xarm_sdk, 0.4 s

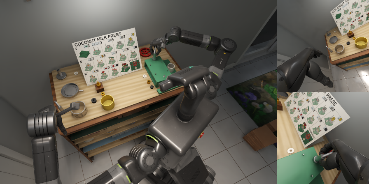R 455 -374 149, 0 1 -100, 99 17 0, 12, tips 12 33 124, 25 60 126, 6 61 125, -10 40 59, -21 41 53. L 371 367 320, 0 1 -100, -98 18 0, 96, tips 15 12 123, 21 -106 124, 4 -106 125, -13 -107 122, -28 -104 102. Base. Camera -60 351 977, 38 -41 -83, -72 -69 1
right.set_servo_cartesian([455.2, -373.6, 148.6, -180.0, -0.5, 99.8])
right.set_gripper_position(110)
right.move_thumb(12.1, 33.2, 124.2)
right.move_index(25.1, 60.3, 125.9)
right.move_middle(5.6, 60.8, 124.9)
right.move_ring(-9.5, 40.4, 58.8)
right.move_little(-21.1, 40.6, 53.1)
left.set_servo_cartesian([371.1, 366.8, 320.0, 179.8, 0.3, -100.2])
left.set_gripper_position(850)
left.move_thumb(15.0, 12.0, 123.1)
left.move_index(21.1, -105.7, 124.2)
left.move_middle(4.0, -106.2, 125.3)
left.move_ring(-12.5, -106.9, 121.5)
left.move_little(-28.1, -104.4, 102.2)
base.move(0.0, 0.0, 0.0)

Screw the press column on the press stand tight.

right.set_servo_cartesian([455.2, -372.0, 148.8, -179.8, 0.0, 53.3])
right.set_gripper_position(0)
right.move_thumb(20.1, 54.2, 116.2)
right.move_index(21.2, 46.6, 121.0)
right.move_middle(5.4, 50.8, 120.3)
right.move_ring(-10.5, 42.2, 56.6)
right.move_little(-21.1, 41.6, 51.1)
left.set_servo_cartesian([371.0, 367.2, 320.0, 179.8, 0.2, -100.2])
base.move(-0.1, 0.0, 0.0)
